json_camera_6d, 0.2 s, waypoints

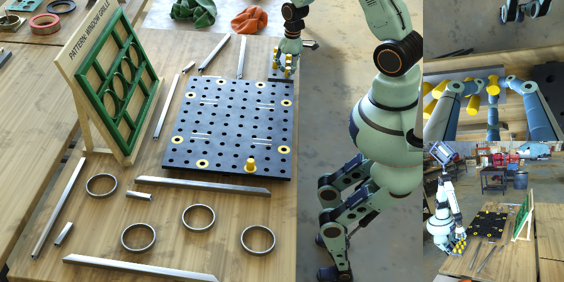R 300 -279 1888, 1 75 66, -71 47 -52, 18, tips 0 -17 145, 15 8 145, -15 8 145. Base. Camera 1098, -1 -75 -67
{"arm": {"position": [0.300, -0.279, 1.888], "rotation": [0.705, 0.467, -0.534, -0.709, 0.471, -0.524], "gripper": 0.018, "thumb": [0.000, -0.017, 0.145], "index": [0.015, 0.008, 0.145], "middle": [-0.015, 0.008, 0.145]}, "base": [0.000, 0.000, 0.000]}

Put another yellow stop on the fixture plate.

{"arm": {"position": [0.300, -0.292, 1.876], "rotation": [0.705, 0.467, -0.534, -0.709, 0.471, -0.524], "gripper": 0.024, "thumb": [0.000, 0.011, 0.126], "index": [-0.021, -0.011, 0.115], "middle": [0.021, -0.012, 0.114]}, "base": [0.000, 0.000, 0.000]}
